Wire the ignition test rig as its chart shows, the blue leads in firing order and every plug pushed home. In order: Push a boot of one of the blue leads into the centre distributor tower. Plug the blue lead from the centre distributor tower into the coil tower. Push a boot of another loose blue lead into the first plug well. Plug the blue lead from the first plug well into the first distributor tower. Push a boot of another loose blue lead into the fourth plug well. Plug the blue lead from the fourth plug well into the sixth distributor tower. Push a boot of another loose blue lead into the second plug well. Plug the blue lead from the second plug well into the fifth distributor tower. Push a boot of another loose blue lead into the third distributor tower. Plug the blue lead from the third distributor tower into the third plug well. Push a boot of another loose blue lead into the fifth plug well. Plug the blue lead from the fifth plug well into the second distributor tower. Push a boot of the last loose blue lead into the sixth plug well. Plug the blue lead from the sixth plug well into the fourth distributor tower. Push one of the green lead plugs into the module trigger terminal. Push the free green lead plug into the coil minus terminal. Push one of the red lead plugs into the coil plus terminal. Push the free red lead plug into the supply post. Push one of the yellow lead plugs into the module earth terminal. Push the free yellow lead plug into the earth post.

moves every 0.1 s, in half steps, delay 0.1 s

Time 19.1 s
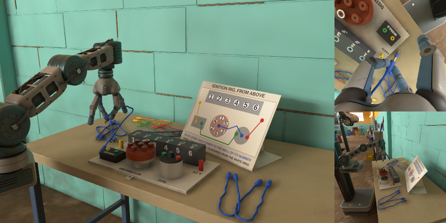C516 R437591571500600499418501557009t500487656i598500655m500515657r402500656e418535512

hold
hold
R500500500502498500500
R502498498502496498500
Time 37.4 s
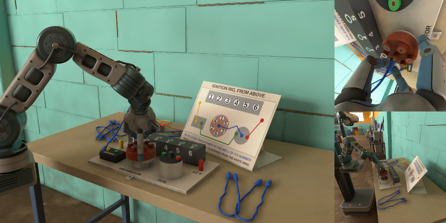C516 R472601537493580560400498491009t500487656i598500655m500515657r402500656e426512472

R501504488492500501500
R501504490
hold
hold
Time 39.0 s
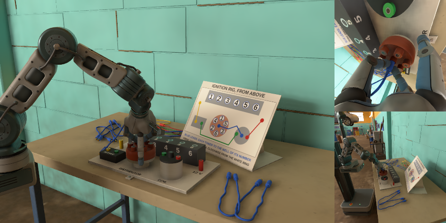C516 R472604535493581558400498491008t500487656i598500656m500515657r402500656e427513472

R500500496t500520488i501500499m500467477
R500500496t500514492i507500496m500475484r493500497
R500500496t500501498i515500491m500493495r482500490
Rt500492501i519500488m500505500r480500487
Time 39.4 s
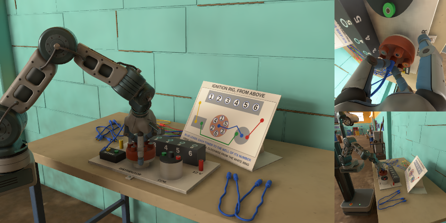C516 R472604535492581557400497491010t500486656i603500653m500515657r396500653e427513472

Rt500491502i518500488m500507501r481500486
Rt500491502i513500490m500508501r488500490
Rt500496501i509500493m500505501
Rt500499500m500502500
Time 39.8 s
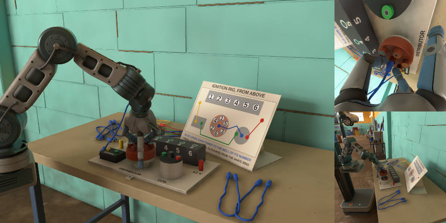C516 R472604535492582557400497491027t500477658i622500640m500523658r378500640e426513472

R500498500t500501500r498500498
R501486492m500499500r499500499
R502470484
R501454470
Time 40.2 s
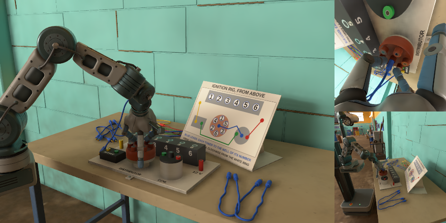C516 R472601533492582557400497491026t500478658i624500638m500522657r376500638e425512471

R502444458
R503440452
R505442452
R506452462
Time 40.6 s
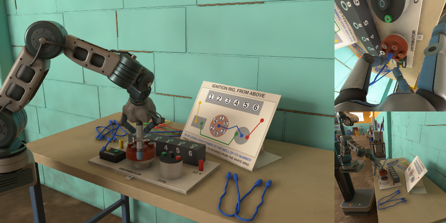C516 R473588524493582557400497492025t500478658i624500638m500522658r376500638e421508466

R503466472
R501482486
hold
hold
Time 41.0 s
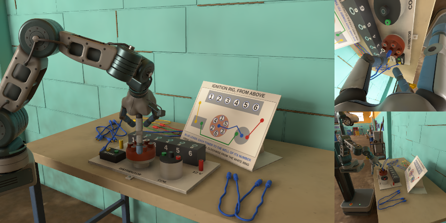C516 R473584520493582557400497491025t500478658i624500638m500522658r376500638e420508464

hold
hold
R500484500492504499500
R498466504484508502500
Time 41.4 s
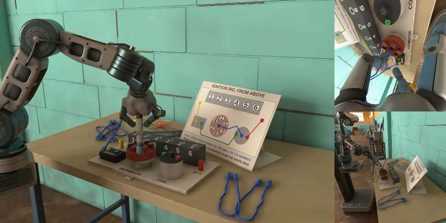C516 R474583520493583555400497492025t500478658i624500638m500522658r376500638e419507464

R491440513469520507500
R484424522459534512500
R467428543456556517500
R449448561461574522500
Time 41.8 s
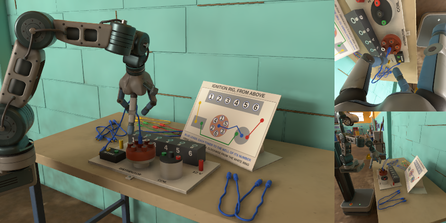C516 R470569524497594534403490520025t500478658i624500638m500522658r376500638e412502473

R436472576469584523500
R429490581478588520500
R427498583480588516500
R425500581482590514500
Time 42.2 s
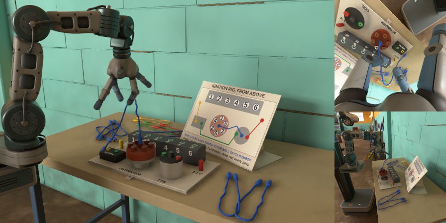C516 R456566540498598517436485576025t500478658i624500638m500522658r376500638e404499482

R427500583485590510500
R427502583485590508500
R427512581483590506500e505502553
R431526579485586505500
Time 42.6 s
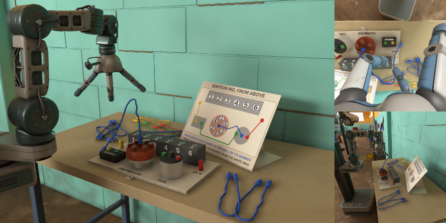C516 R440567557500600506499494600025t500478658i624500638m500522658r376500638e402498492

R445550563490570501500
R461574546492552499500
R477586524496530500500
R491588509
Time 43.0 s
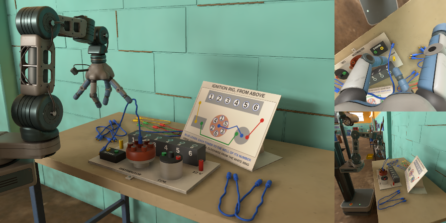C516 R431578567501600500537500593025t500478658i624500638m500522658r376500638e403499501

R500588500502502500500
R502588498
R500586498
R500580498
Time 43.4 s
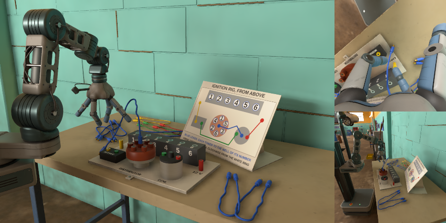C516 R431600568500600499540500592025t500478658i624500638m500522658r376500638e406501509

R500562500
R500542500
R500520498
hold
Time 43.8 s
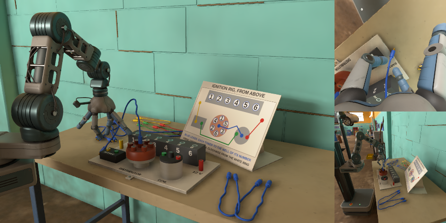C516 R431610567500600500540500592025t500478658i624500638m500522658r376500638e408503513

R500500500
hold
hold
hold
R498510502
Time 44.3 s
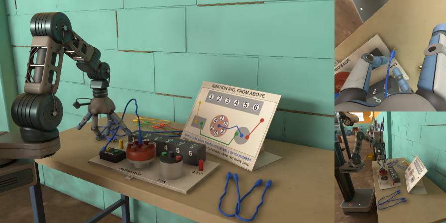C516 R431610567500600500540500592025t500478658i624500638m500522658r376500638e408503513

R496526504
R494544503
R491556505498498500500
R492554503
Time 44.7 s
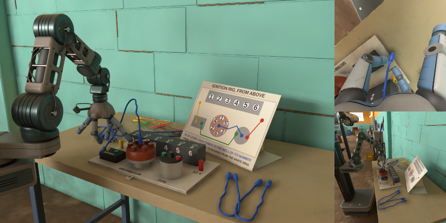C516 R430618568500600499539500592025t500478658i624500638m500522658r376500638e410505519

R496544504500500500500
R498532500
R500522500
R500512500
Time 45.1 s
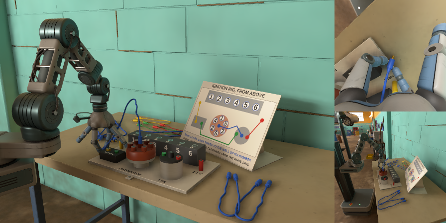C516 R429626569500600499539501592025t500478658i624500638m500522658r376500638e411508524

hold
hold
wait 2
R506500501500498500500
R510502501500496500500
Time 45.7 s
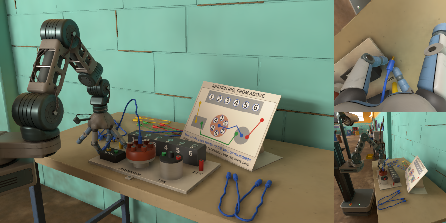C516 R429626569500600499539500592025t500478658i624500638m500522658r376500638e412508524

R508502501e504508496
hold
hold
hold
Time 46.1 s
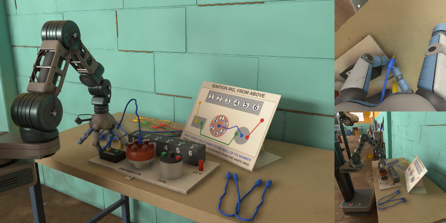C516 R430626569500600499538501593025t500478658i624500638m500522657r376500638e412509523

hold
hold
Rt500505500m500495500
hold
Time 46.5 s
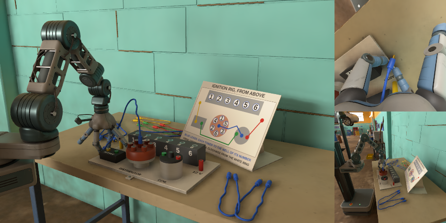C516 R430627569500600499538500593024t500479658i624500638m500521658r376500638e412509523

Rt500505500m500495500
Rt500505500m500495500
Rt500505500m500495500
Rt500506500m500495500
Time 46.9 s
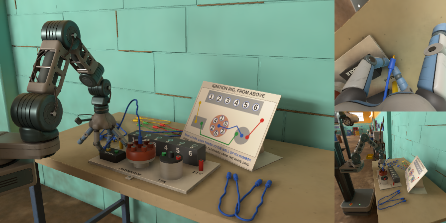C516 R430626569500600499538500593011t500485658i624500638m500515658r376500638e412509523

Rt500503498m500495497r501500501
Rt500508495i497500503m500487492r504500504
R500502500t500512491i493500506m500479486r507500506
Rt500510494i493500506m500483490
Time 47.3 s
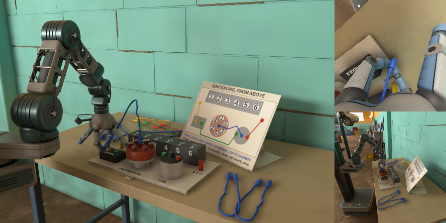C516 R430627569500600499538500593000t500492654i622500640m500507653r379500641e412509524

R500492500t500505498i493500506m500492496r507500505
R500478500t500498504i505500495m500504505r495500495
R500468500r493500494
R500466500t500501502m500502503
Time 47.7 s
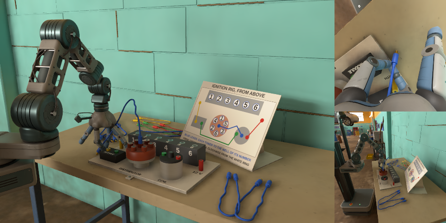C516 R430623569500600500538500593000t500490657i621500641m500509656r380500641e411507521

R500474500t500504500m500498501
Rt500505500m500496500
Rt500506500m500495500
Rt500507499m500494499
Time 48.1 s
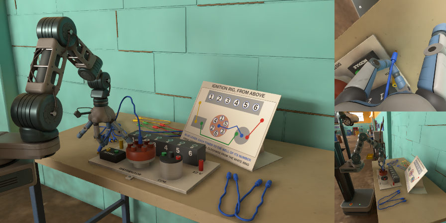C516 R430619569500600500538500593000t500492659i624500638m500510659r376500638e410506519

Rm500492499
Rt500509495i499500500m500488494r501500501
Rt500511494i498500502m500486492r503500503
Rt500504495i499500501m500494494r502500502
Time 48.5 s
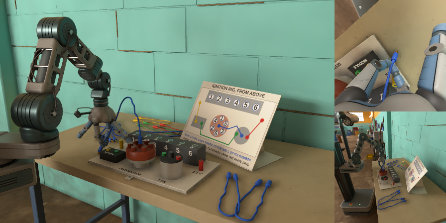C516 R430619569500600499538500593000t500493660i623500639m500508659r377500639e411506519

Rt500493498i501500500m500506497r501500500
Rt500486498i501500499m500513498r498500498
Rt500485499i501500499m500514499
Rt500490500m500510501
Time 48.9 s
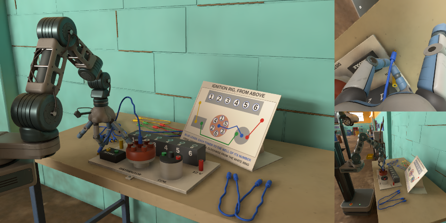C516 R430620569500600499538500593018t500481657i624500639m500518657r377500639e411506519

Rt500497500
hold
R498500500
R492500503
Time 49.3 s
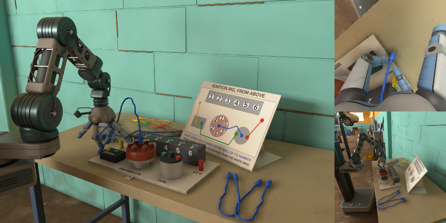C516 R430620569500600499538500593025t500478657i624500638m500522658r376500638e410506519

R487500505
hold
R496500502
hold
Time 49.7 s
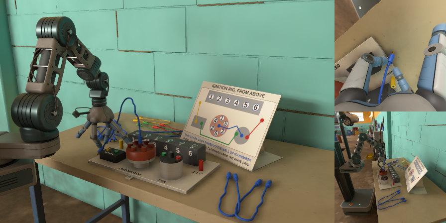C516 R429620569500600499538500593025t500478657i624500638m500522658r376500638e410506520

hold
hold
hold
R496508498500496500500
R490516497502494500500
